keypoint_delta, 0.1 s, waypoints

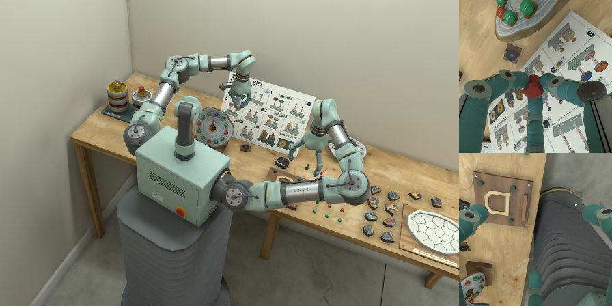R 400 1098 1103, -1 100 0, -67 0 -74, 110, tips 0 -63 147, 54 31 147, -54 31 147. L 155 1190 1519, 0 100 0, -75 0 66, 16, tips 0 14 147, 15 -8 146, -14 -8 146. Base. Camera 1409, 7 70 71, 100 -10 0

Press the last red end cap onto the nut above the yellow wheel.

R500500499503500504497500498t500499500i501500500m500501500 L391490560508500489488500511t500491496i489506494m511507494 B499500500
